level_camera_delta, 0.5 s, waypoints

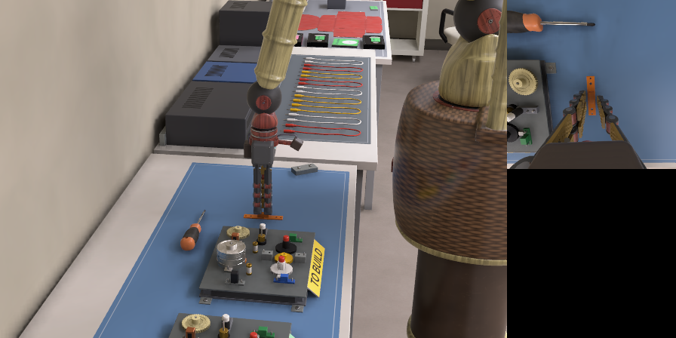R 25 808 1612, 0 100 0, 11 0 99, 23. Base. Camera 847, 0 41 91, 100 0 0

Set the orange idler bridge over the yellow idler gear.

R500515500500500500500
